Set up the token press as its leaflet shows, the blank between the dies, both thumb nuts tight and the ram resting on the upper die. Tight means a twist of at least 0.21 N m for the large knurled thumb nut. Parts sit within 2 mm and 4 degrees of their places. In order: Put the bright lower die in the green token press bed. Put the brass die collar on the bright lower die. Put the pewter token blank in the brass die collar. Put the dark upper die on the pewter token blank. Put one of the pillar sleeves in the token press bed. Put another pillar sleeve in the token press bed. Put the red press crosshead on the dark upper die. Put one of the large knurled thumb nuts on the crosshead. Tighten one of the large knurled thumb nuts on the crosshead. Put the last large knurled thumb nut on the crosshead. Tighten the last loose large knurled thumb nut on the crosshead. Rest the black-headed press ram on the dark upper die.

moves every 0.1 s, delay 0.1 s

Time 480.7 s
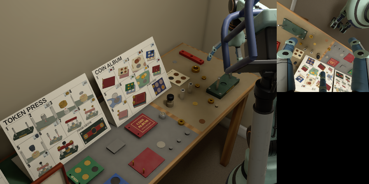C541 R594695531500600500435500424142t500418647i571541647m429541647e602625444

hold
B501498503
B502494512
B505488524
B507482536
B510477547
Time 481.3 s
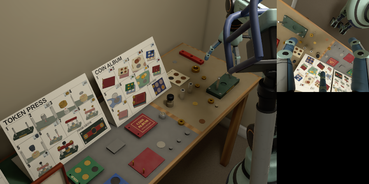C541 R591695533500600500438500421142t500418647i571541647m429541647e603625446

B512473556
B513470561
B514467567
B515466570
B515466569
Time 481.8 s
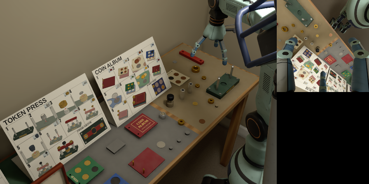C541 R575695544500600500458500409142t500418647i571541647m429541647e606625462

B515467568
B514469564
B513472559
B511475551
B509480541
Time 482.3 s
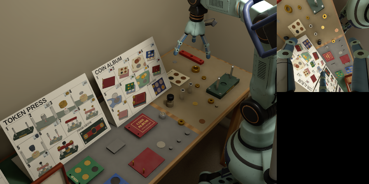C541 R556695552501600500481500402142t500418647i571541647m429541647e606625480

B506485530
B503491518
B501497508
hold
hold
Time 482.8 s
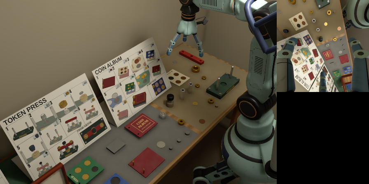C541 R549695554500600500489500401142t500418647i571541647m429541647e605625487

hold
hold
R497509497t500507500i494497500m506497500
R494519494t500512500i490494500m510494500
R491526492t500511500i490494500m510494500
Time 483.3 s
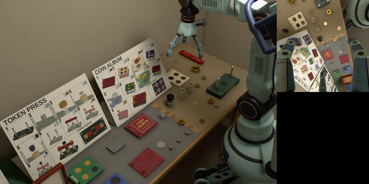C541 R549698552500600500489500401140t500422647i568539647m432539647e605625487

R489531490t500509499i491495499m509495499
R488536489t500506500i491495500m509495500
R487539488t500505500i490495500m510495500
R486541487t500506500i490494500m510494500
R486541487t500507500i490494500m510494500
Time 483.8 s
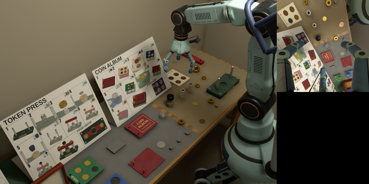C541 R542717547501600500489500401108t500435647i552530647m448530647e603626490

R487541487t500508500i490494500m510494500
R487540487t500508500i490494500m510494500
R486541487t500508500i490494500m510494500
R486541487t500508500i490494500m510494500
R486540487t500508500i489494500m511494500
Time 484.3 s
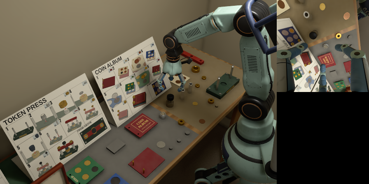C541 R535740539501600500489500401078t500447647i538522647m462522647e594628496

R487539488t500511500i494497500m506497500
R489538489t500512500i495497500m505497500
R490534491t500512500i497498500m503498500
R492528493t500503500i495497499m505497499
R495522495t500512496i482489493m518489493
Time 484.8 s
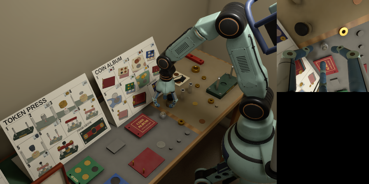C541 R528761533501600500489500401053t500463647i529517647m471517647e580633503

R497516497t500504499i495497499m505497499
R499512499500500501500t500515496i486492494m514492494
R500506499t500499502i509506503m491506503
hold
R500500500
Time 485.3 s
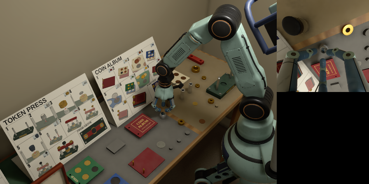C541 R527768532500600500489500401032t500472645i519511644m481511644e574637505

hold
hold
hold
R501507499
R501515498
R501519499
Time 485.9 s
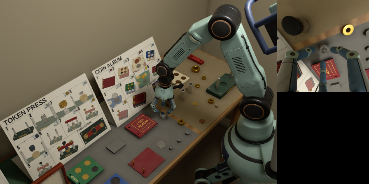C541 R527769532500600500489500401047t500468647i527516646m473516646e573637505

R501518500
R500514500
R500510500
R500505500
hold
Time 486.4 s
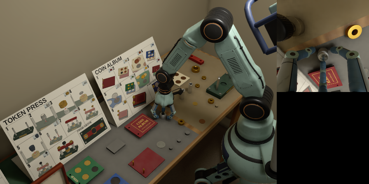C541 R528777532500600500489500401047t500468647i527516646m473516646e568641508

hold
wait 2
Rt500512500i491494500m509494500
hold
Rt500512500i490494500m510494500
Rt500503499i497498499m503498499
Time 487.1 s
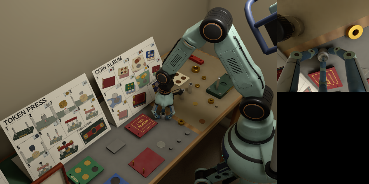C541 R528778532500600500489500401030t500478647i521512647m479512647e568641508

Rt500506497i492495496m508495496
Rt500511494i485492492m515492492
Rt500513494i483490491m517490491
hold
Ri484491492
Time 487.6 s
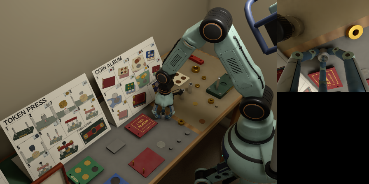C541 R528778532500600500489500401026t500480646i519511646m481511646e568641508

hold
Rm517492492
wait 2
R500490500
R502479501500501500500
R510473506500505500500
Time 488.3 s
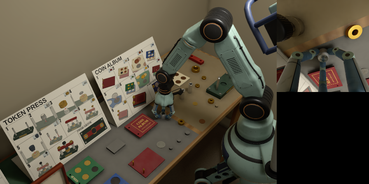C541 R527776532500600500489500401026t500480646i519511646m481511646e569640507

R519469512500510500500
R529471519500513500500
R537476525500514500500
R542481529500514499500
R544485530500514499500
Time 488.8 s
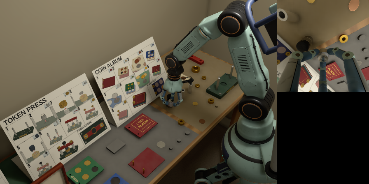C541 R540761540499600500471500404026t500480646i519511646m481511646e584632504

R544487530500514499500
R544487530500515499500
R545487530501515499500
R545487530501515499500
R545488531500515499500
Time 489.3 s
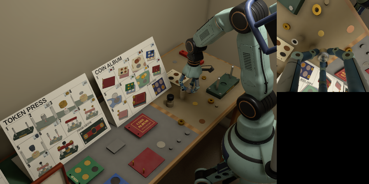C541 R564753556499600500446499416026t500480646i519511646m481511646e594629502

R544488530500514498500
R545487531501514498500
R545487531501515499500
R545488530500515499500
R544489530500514499500
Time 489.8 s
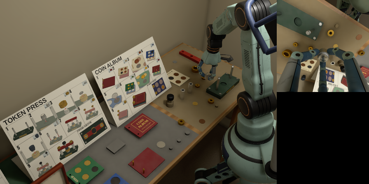C541 R588746573499600500425499434026t500480646i519511646m481511646e598628506

R545494531500515499500
R544502530500515499500
R536517525500514498500
R526531519501513498500
R514537511501511499500
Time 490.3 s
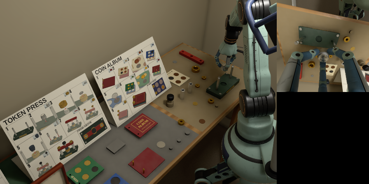C541 R611746588499600499410499457026t500480646i519511646m481511646e602631520

R505534503500509500500
R501526500500506500500
R500516500501503499500
R499508500
hold
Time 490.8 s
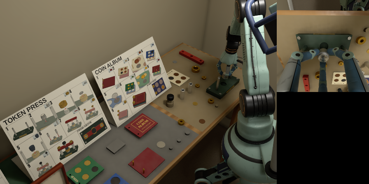C541 R615762591500600500404500471026t500480646i519511646m481511646e604636532

hold
hold
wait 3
R500506499
R500513498
R500518498
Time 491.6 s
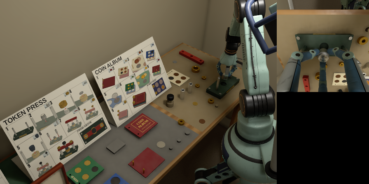C541 R615764591500600500404500471026t500480646i519511646m481511646e603636533

R500518498
R500513499
R500509500
R500507500
R500506500
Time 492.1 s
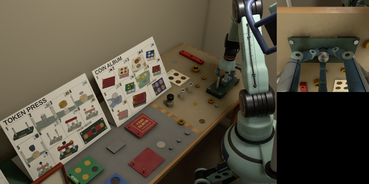C541 R615772590500600500404500471026t500480646i519511646m481511646e603640538

hold
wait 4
Rt500506497i491496496m509496496
R500501500t500501500i499500500m501500500
Rt500498500i502501500m498501500
Rt500496500i503502500m496502500
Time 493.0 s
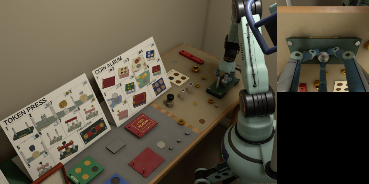C541 R615773590500600500404500471028t500480646i520511646m480511646e603640539

Rt500492500i506504500m494504500
Rt500490501i507504501m493504501
Rt500490501i508505501m493504501
R500499500t500488500i510506501m490506501
R500489500t500483499i516510500m484509500
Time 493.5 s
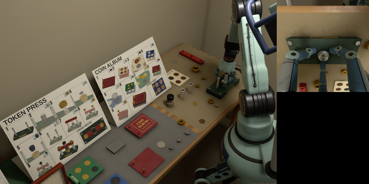C541 R615773590500600500404500471045t500469646i526515646m474515646e603640539

R500475500t500490500i511507500m490506500
R498463500t500497500i504502500m497502500
R495458503t500503501i498499500m502499500
R483470512
R472486523i498499500
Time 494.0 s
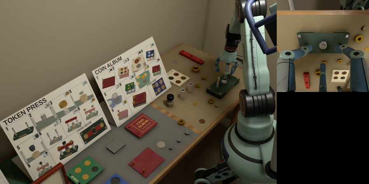C541 R613756591500600501404501471067t500459646i536521646m464521647e603634529

R467500533
R467508540
R468512543500500501500
R470513543
R471514542
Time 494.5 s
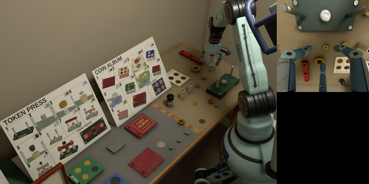C541 R595758611501600499404500471065t500460647i535521646m465520647e597642540

R473515540
R478515533
R483515525
R489514516
R495512508
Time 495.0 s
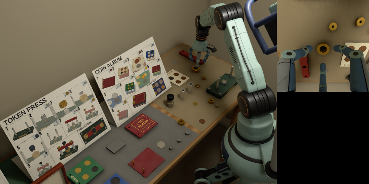C541 R583766629501600499404500471065t500460647i535520646m465520647e592656555

R498507503
R500503501
hold
hold
hold
R500507498
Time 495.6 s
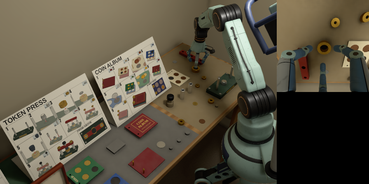C541 R582769630500600500404500471065t500460647i535520646m465520647e591659557

R500515497
R500519498
R500518499
R500514499
R500510499
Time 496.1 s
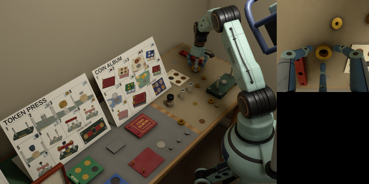C541 R582776629500600500404500471065t500460647i535520646m465520647e591662559

R500506500
hold
hold
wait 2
Rt500512500i490494500m510494500
hold
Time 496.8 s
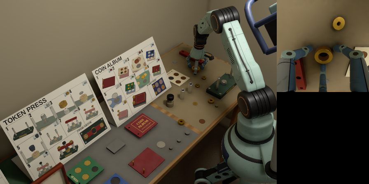C541 R582779629500600500404500471064t500460647i535520646m465520647e590663560

Rt500512500i490494500m510494500
Ri496498500m504497500
Rt500501500i499499500m501500500
Rt500506497i492495497m508496497
Rt500512495i485491494m514492494
Rt500516494i481489492m518489492
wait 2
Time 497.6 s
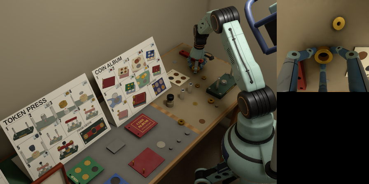C541 R582779629500600500404500471042t500472646i526516646m475515646e590663560

R500491499i482489492
R501482497
R507477491
R514475484
R521475475
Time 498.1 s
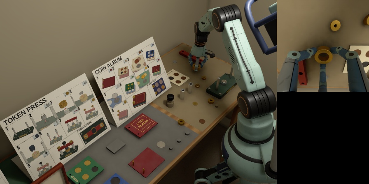C541 R583773627500600500404500471042t500473646i526516646m475514646e591659557

R526477469
R528479466
R529480465
R530482465
R530484464
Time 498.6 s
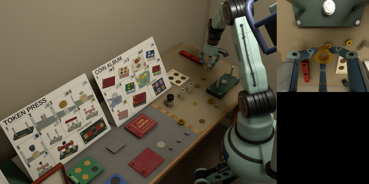C541 R597761611500600501404500471042t500473646i526516646m475514646e597643542

R528488466
R526493468
R521501474i483488492m518491492
R516509481
R509512490
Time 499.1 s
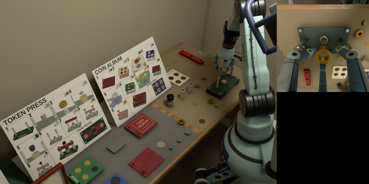C541 R612756593499600501404500471042t500473646i526516646m475514646e603635529

R504511496
R501506499
hold
hold
hold
hold
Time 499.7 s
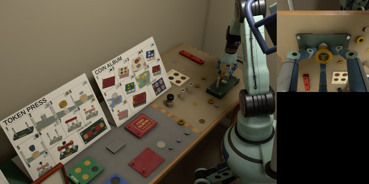C541 R614761591500600500404500471042t500473646i527515646m476515646e603635530

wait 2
R500506500
R500512501
R500514501
R501514500t500514495m516490493
R501510499
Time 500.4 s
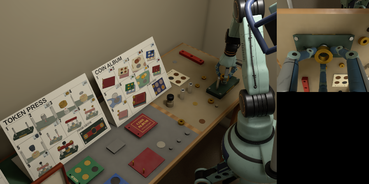C541 R614766591500600500404500471042t500473646i527515646m476515646e603637534

R500507500
R500506500
R500505500
R500503501
hold
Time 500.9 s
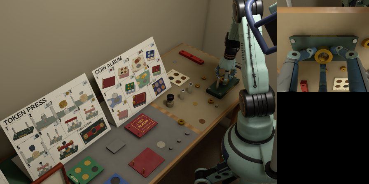C541 R615770591500600500404500471042t500473646i526515646m475514646e603639537

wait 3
R500501500t500511496i485490494m514492495
Rt500497502i499499502m499500502
Rt500470505i519510505m477513506
Rt500454503i535520503m463521504
Rt500457499i541524498m463521499
Rt500473495m473515495
Rt500486496m484509495
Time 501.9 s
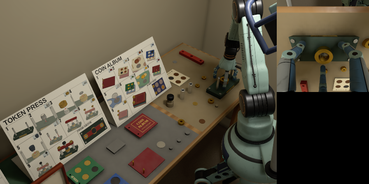C541 R615770591500600500404500471115t500432651i556532651m445532652e603639537

hold
hold
Rt500498499
hold
R500493500t500513500i490494500m510494500
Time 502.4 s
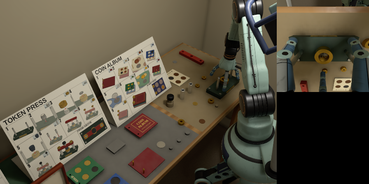C541 R615770591500600500404500471142t500418647i570540647m429541647e603639537

R500481500
R500467500t500512500i491495500m509495500
R499458500t500507499i491495499m509495499
R493457507t500506500i491495500m509495500
R482463519t500505500i491495500m509495500
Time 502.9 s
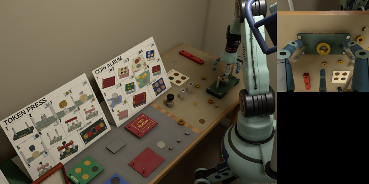C541 R614757591500600500404500471120t500432647i559534647m441534647e603634528

R471476529t500506500i490494500m510494500
R465493535t500507500i490494500m510495500
R462506539t500508500i490495500m510495500
R462513539t500508500i490494498m510494499
R462516538t500508500i490494494m510494495
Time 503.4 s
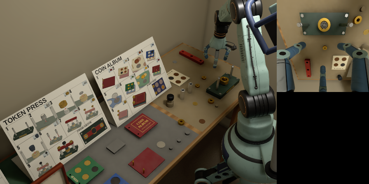C541 R599747606501600500404500471091t500442647i544525647m455526647e599637533

R463516537t500508500i490494490m510494491
R463516538t500508500i489494488m511493487
R462516539t500512494i490494491m510494490
R462516538t500512491i496498495m508495494
R462517538t500512488i497498498m503498498
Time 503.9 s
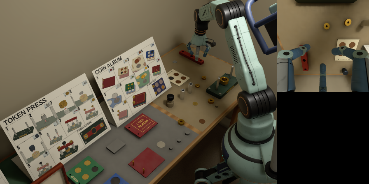C541 R578755627501600499404501471057t500455646i528516634m472516635e591653551

R463517537t500512491i497499500m503499500
R464518537t500509496i499500500m501500500
R469519532t500505501i492496496m508495496
R475519525t500494504i499499500m501500500
R482517518t500498498
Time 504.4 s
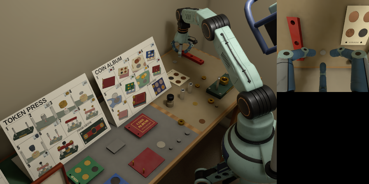C541 R559764647501600499404501471039t500472634i523514632m477513632e583678567

R490515511t500501497m497502502
R495511505
Rt500503499m499500500
R500501501
hold
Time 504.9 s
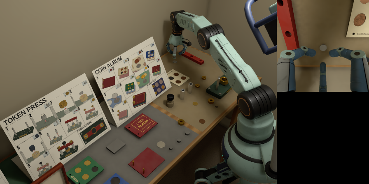C541 R553771652500600500404500471038t500472633i523513633m477513633e581690571

Rt500501500
hold
hold
R500509499
R500519499
R500524499
